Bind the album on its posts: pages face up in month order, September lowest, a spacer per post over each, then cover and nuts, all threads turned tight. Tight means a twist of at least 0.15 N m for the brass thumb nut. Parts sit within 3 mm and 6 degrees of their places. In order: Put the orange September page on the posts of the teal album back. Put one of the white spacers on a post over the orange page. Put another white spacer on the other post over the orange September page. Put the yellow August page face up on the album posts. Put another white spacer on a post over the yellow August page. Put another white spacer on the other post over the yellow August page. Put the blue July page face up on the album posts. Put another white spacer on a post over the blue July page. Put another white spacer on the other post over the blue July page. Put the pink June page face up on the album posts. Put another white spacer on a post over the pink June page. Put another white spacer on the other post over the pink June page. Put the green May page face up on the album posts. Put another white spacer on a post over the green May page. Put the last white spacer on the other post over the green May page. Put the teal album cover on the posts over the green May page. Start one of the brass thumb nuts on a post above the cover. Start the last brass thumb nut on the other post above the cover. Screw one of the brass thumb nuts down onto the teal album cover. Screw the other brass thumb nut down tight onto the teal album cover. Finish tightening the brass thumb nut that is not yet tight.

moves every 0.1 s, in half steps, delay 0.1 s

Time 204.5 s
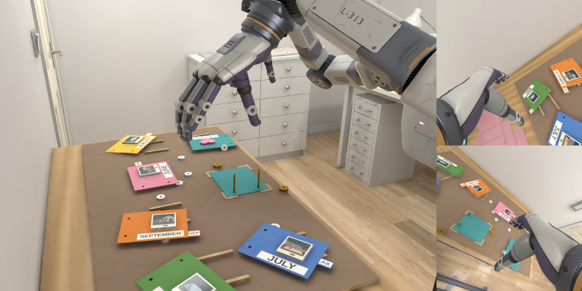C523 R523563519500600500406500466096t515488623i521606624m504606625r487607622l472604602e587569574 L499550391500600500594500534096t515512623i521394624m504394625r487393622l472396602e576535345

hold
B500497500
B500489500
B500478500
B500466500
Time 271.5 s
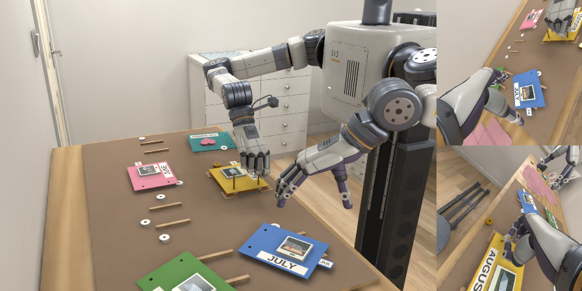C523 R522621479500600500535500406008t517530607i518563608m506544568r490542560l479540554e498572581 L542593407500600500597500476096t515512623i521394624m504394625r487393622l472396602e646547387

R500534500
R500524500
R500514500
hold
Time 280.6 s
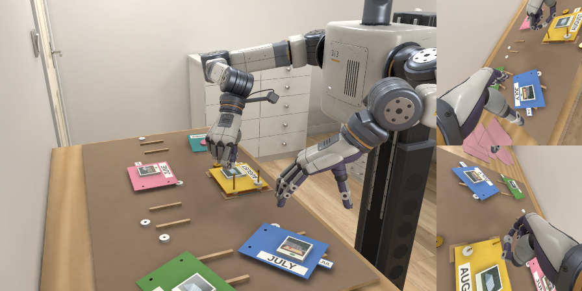C523 R506610473499600500466500406008t518529607i518560608m506544565r490542558l478541552e496565577 L542593407500600500597500476096t515512623i521394624m504394625r487393622l472396602e646548387

R500516500
hold
hold
hold
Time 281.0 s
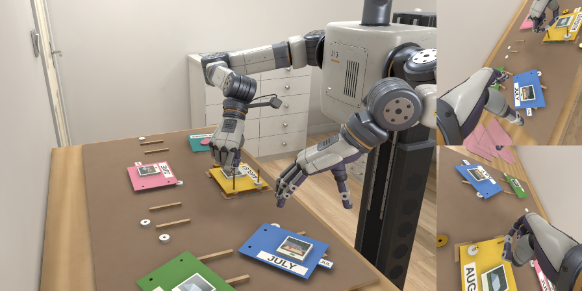C523 R506612473500600500466500406008t518529607i518560608m506544565r490542558l478541552e496566577 L542593407500600500597500476096t515512623i521394624m504394625r487393622l472396602e646548387

hold
R500504500
R499510498
R500514500
R500516500
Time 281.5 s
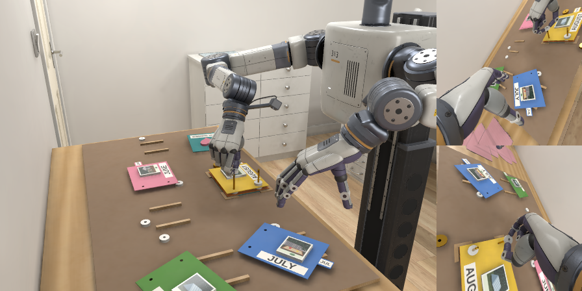C523 R506613473500600500466500406008t518529607i518560608m506544565r490542558l478541552e497567577 L542593407500600500597500476096t515512623i521394624m504394625r487393622l472396602e646548387

R500522500
R500532500
R500538500
R502540499
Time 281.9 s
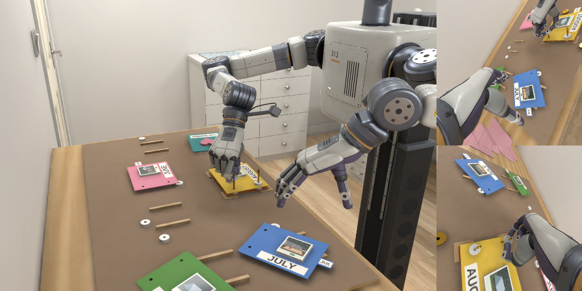C523 R506620473500600500466500406008t518529607i518560608m506544565r490542558l478541552e497571578 L542593407500600500597500476096t515512623i521394624m504394625r487393622l472396602e646548387

R500532500
R500524500
R500512500
hold
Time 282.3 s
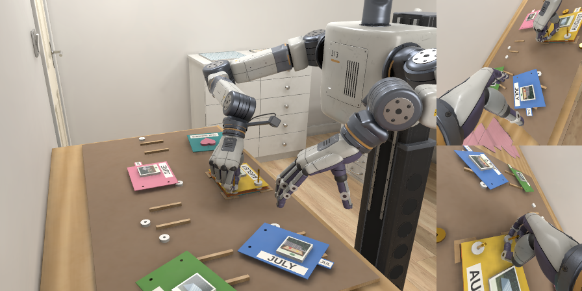C523 R506625473500600500466500406008t518529607i518560608m506544565r490542558l478541552e498574578 L542593407500600500597500476096t515512623i521394624m504394625r487393622l472396602e646548387

hold
hold
Rt499501499i500496499
Ri500499500
Rt500499500i500501500
